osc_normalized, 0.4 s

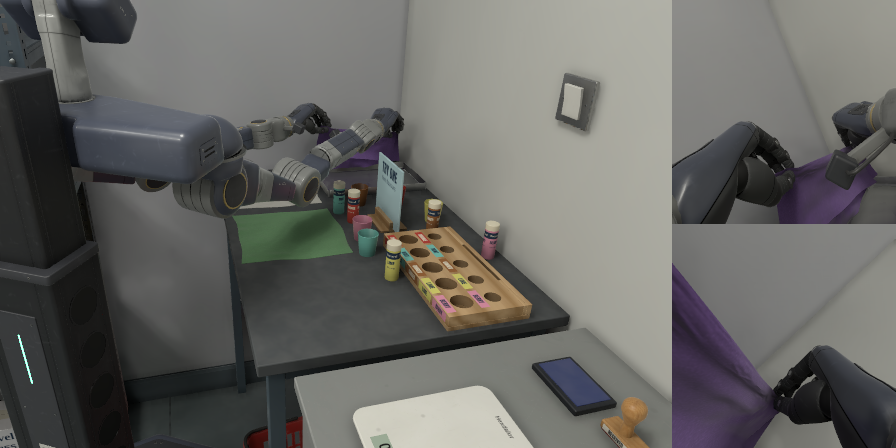R 880 -391 995, 73 -28 -62, 65 2 76, 1, tips 13 40 125, 21 52 126, 4 59 124, -13 49 122, -28 51 109. L 782 -218 1019, 67 -49 -56, -61 6 -79, 0, tips 16 -41 122, 21 -56 125, 4 -54 124, -12 -51 122, -28 -52 109. Base. Camera -693 -636 1451, 87 22 -44, 26 -96 3

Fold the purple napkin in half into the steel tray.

[0.007, -0.005, -0.001, -0.003, -0.004, -0.006, 1.00, 0.000, 0.000, 0.000, 0.000, 0.000, 0.000, 0.000, 0.000, 0.000, 0.000, 0.000, 0.000, 0.000, 0.000, 0.000, 0.006, 0.002, 0.003, 0.000, 0.000, 0.000, 0.99, 0.000, 0.000, 0.000, 0.000, 0.000, 0.000, 0.000, 0.000, 0.000, 0.000, 0.000, 0.000, 0.000, 0.000, 0.000, 0.000, 0.000, -0.001]
